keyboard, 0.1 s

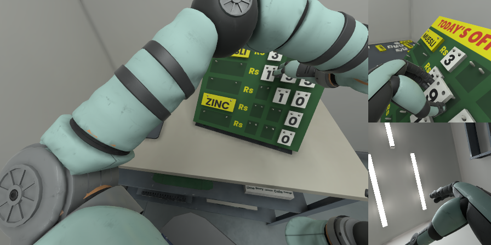R 221 166 12, -25 -89 39, 73 -44 -52, 81, tips 13 -10 103, 18 89 104, 3 90 105. L 291 260 390, 33 65 68, 90 -1 -43, 33, tips 12 -16 104, 18 -60 105, 3 -61 105. Base. Head 39 42. Camera 482, -8 75 65, 99 10 0

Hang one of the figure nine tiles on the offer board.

L> d1 f1 w1 x14
